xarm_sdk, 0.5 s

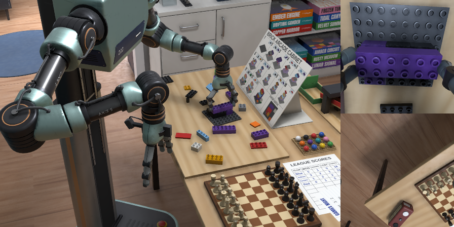R 350 -359 327, 0 0 -100, 0 100 0, 126, tips 0 -75 146, 12 74 147, -12 74 147. L 342 393 68, 1 -1 -100, -73 -69 0, 89, tips 0 54 146, 12 -52 147, -12 -52 147. Base. Camera 741 -1246 1107, -31 78 -54, 94 34 -3
right.set_servo_cartesian([349.7, -359.2, 327.2, 179.9, -0.1, -180.0])
right.set_gripper_position(850)
right.move_thumb(0.0, -74.9, 145.6)
right.move_index(11.5, 73.6, 146.7)
right.move_middle(-11.5, 73.6, 146.7)
left.set_servo_cartesian([342.2, 393.4, 67.8, 179.9, -0.6, -46.6])
left.set_gripper_position(603)
left.move_thumb(0.0, 54.4, 145.7)
left.move_index(11.5, -52.2, 146.8)
left.move_middle(-11.5, -52.1, 146.7)
base.move(0.0, 0.0, 0.0)

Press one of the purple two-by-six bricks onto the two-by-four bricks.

right.set_servo_cartesian([349.4, -359.8, 327.1, 180.0, -0.1, -180.0])
left.set_servo_cartesian([342.3, 393.0, 58.0, 180.0, -0.6, -46.6])
left.set_gripper_position(505)
left.move_thumb(0.0, 26.8, 143.8)
left.move_index(11.5, -29.5, 145.8)
left.move_middle(-11.5, -29.3, 145.7)
